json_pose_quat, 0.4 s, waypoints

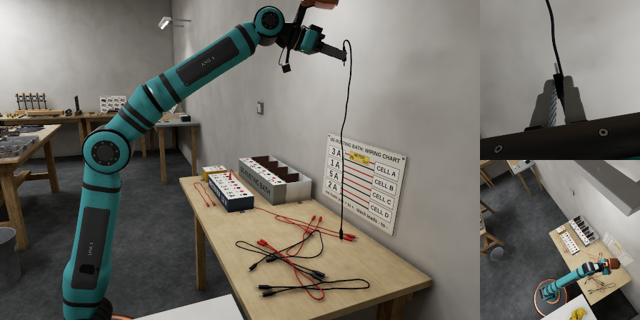R 785 -297 676, 81 -50 -31, 53 85 0, 11. Camera 77 -890 619, 51 81 -28, 85 -53 1
{"arm": {"position": [0.785, -0.297, 0.676], "rotation": [0.563, 0.223, 0.779, -0.160], "gripper": 0.011}}

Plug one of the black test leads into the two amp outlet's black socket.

{"arm": {"position": [0.729, -0.171, 0.611], "rotation": [0.548, 0.229, 0.792, -0.144], "gripper": 0.000}}
